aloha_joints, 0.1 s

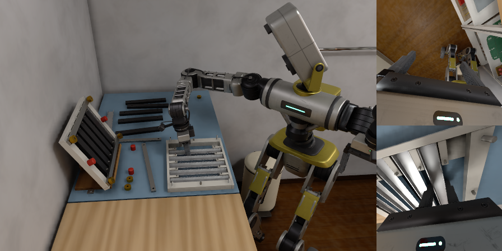R joints 61 80 -65 115 -85 91 79, 333 -338 22, -14 14 -98, -70 -72 0, 29. L joints 125 75 -91 124 117 -111 50, 300 300 222, 0 0 -100, -7 -100 0, 110. Torso joints 326. Base. Camera 1129 361 818, -64 -56 -53, -66 75 0
[2.183, 1.305, -1.584, 2.158, 2.046, -1.946, 0.877, 1.00, 1.071, 1.398, -1.140, 2.015, -1.478, 1.593, 1.374, 0.26, 0.326, 0.000, 0.000, 0.000]

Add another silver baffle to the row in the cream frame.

[2.183, 1.304, -1.584, 2.158, 2.046, -1.946, 0.877, 1.00, 1.069, 1.397, -1.142, 2.015, -1.480, 1.590, 1.374, 0.40, 0.326, 0.000, 0.000, 0.000]
